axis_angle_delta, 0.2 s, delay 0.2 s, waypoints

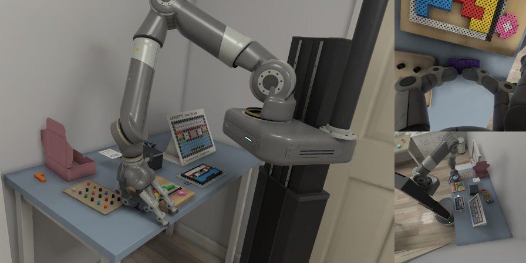R 397 -106 11, -18 -13 -97, -72 70 4, 7, tips 0 -17 158, 30 115 165, 0 13 160, -30 117 163. Base. Camera 564 683 527, -37 -88 -29, -93 35 13

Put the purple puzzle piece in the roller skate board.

position: 0.0 -0.1 1.5; rotation: -0.37 -0.01 0.93 0.6; gripper: 0.0; thumb: 0.0 0.2 -0.1; index: 0.0 -0.4 0.3; middle: 0.0 -0.3 -0.1; ring: 0.0 -0.6 0.4
base: 0.0 0.0 0.0
